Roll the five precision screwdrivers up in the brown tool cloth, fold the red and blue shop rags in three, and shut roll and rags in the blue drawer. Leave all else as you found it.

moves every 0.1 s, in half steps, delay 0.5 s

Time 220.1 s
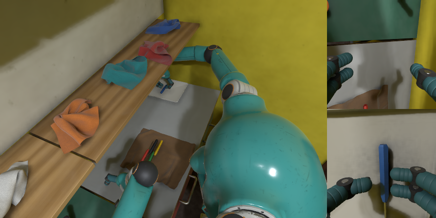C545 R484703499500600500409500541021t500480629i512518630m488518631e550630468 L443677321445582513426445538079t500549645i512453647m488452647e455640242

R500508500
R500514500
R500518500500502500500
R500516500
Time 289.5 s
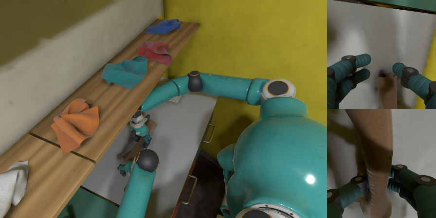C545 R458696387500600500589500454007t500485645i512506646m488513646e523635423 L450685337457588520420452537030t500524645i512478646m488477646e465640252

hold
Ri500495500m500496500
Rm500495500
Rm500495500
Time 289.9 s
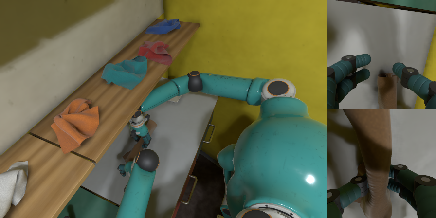C545 R458696387500600500589500454007t500485645i512506646m488512645e523635423 L450685337457588520420452537030t500524645i512478646m488477646e465640252

Rm500495500
Rm500495500
Rm500494500
Rt500504499i500496498m500498499
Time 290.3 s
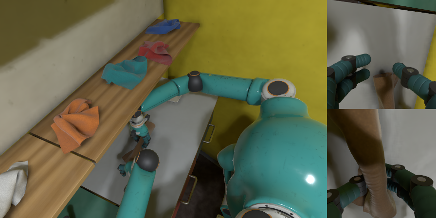C545 R458696387500600500589500454007t500482646i512503648m488510647e523635423 L450685337457588520420452537030t500524645i512478646m488477646e465640252

Rt500508497i500493497m500496497
Rt500509497m500496497
hold
hold
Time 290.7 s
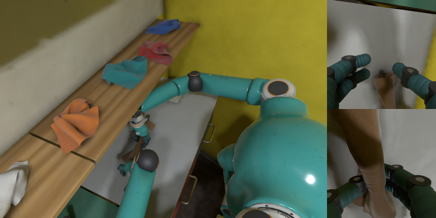C545 R458696387500600500589500454005t500482646i512502647m488505647e523635423 L450685337457588520420452537030t500524645i512478646m488477646e465640252

hold
hold
hold
hold
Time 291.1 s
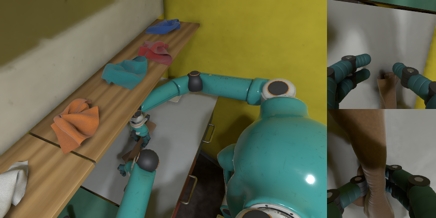C545 R458696387500600500589500454000t500484645i512500647m488502646e523635423 L450685337457588520420452537030t500524645i512478646m488477646e465640252

hold
R500504500
R502508498
R502514498500498500500
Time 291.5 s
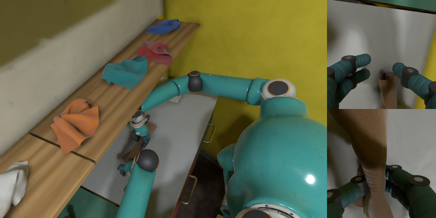C545 R458696387500600500589500454000t500484645i512500647m488502646e523635423 L450685337457588520420452537030t500524645i512478646m488477646e465640252

R502514498
R503516496500498500500
R503518494
R503518496
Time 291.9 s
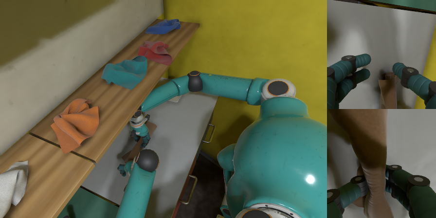C545 R458696387500600500589500454000t500484645i512500647m488502646e523635423 L450685337457588520420452537030t500524645i512478646m488477646e465640252

R505516497
R505518497
R505520497
R505518497500498500500t500505499i500495498m500497499
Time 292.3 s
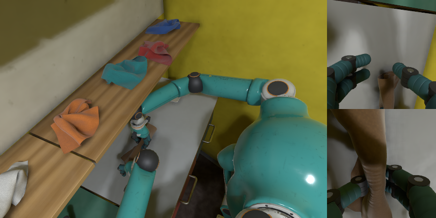C545 R458699386500600500589500455000t500485645i512500647m488502646e523637423 L450685337457588520420452537030t500524645i512478646m488477646e465640252

R505516497t500506498
Ri500494497
Rt500508497m500493497
hold
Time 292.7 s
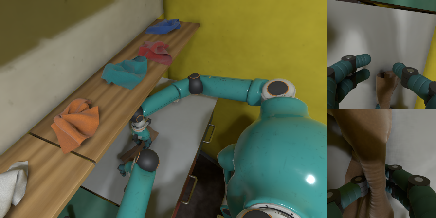C545 R459702385500600500589500455000t500484645i512501647m488503646e523639423 L450685337457588520420452537030t500524645i512478646m488477646e465640252

hold
Ri500492496
R502510502t500505499i500495498m500496498
Rt500494500i500511500m500511500
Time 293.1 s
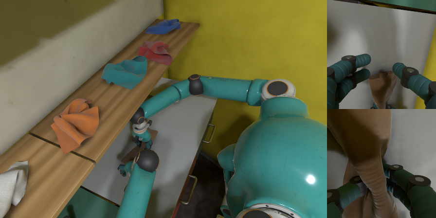C545 R459703384499600500590501456004t500483645i512502648m488506647e524640423 L450685337457588520420452537030t500524645i512478646m488477646e465640252

Rt500480501i500529500m500527500
Rt500475501i500532500m500532500
Rt500477500i500524499m500525499
Rt500489500i500516499m500514499
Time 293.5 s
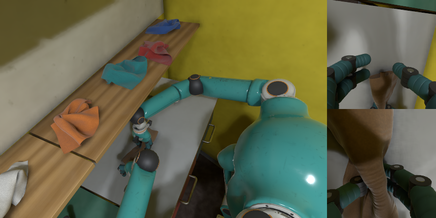C545 R459703384499600500590501456004t500483645i512503648m488506647e524640423 L450685337457588520420452537030t500524645i512478646m488477646e465640252

Rt500497500i500509499
hold
hold
hold
